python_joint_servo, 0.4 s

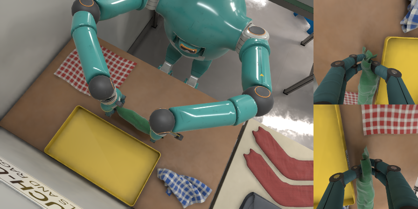R joints 135 52 -87 74 112 -96 -129, 583 -113 905, -9 1 -100, -100 0 9, 0, tips 0 -7 142, 12 8 144, -12 9 145. L joints 138 48 -90 71 -66 94 52, 584 81 906, -8 -1 -100, 100 -1 -8, 0, tips 0 6 142, 12 -8 145, -12 -7 144. Torso joints 311. Base. Camera 741 102 1669, -31 -10 -95, -49 87 7
right.servo_j([2.357, 0.911, -1.514, 1.289, 1.959, -1.669, -2.251])
right.gripper.move(0.000)
right.move_thumb(0.000, -0.007, 0.142)
right.move_index(0.012, 0.008, 0.144)
right.move_middle(-0.012, 0.009, 0.145)
left.servo_j([2.407, 0.833, -1.575, 1.246, -1.144, 1.633, 0.902])
left.gripper.move(0.000)
left.move_thumb(0.000, 0.006, 0.142)
left.move_index(0.012, -0.008, 0.145)
left.move_middle(-0.012, -0.007, 0.144)
torso.move(0.311)
base.move(0.000, 0.000, 0.000)

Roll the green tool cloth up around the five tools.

right.move_thumb(0.000, 0.005, 0.136)
right.move_index(0.012, -0.002, 0.140)
right.move_middle(-0.012, -0.003, 0.140)
left.move_thumb(0.000, -0.007, 0.135)
left.move_index(0.012, 0.003, 0.140)
left.move_middle(-0.012, 0.004, 0.139)
base.move(0.010, 0.000, 0.000)
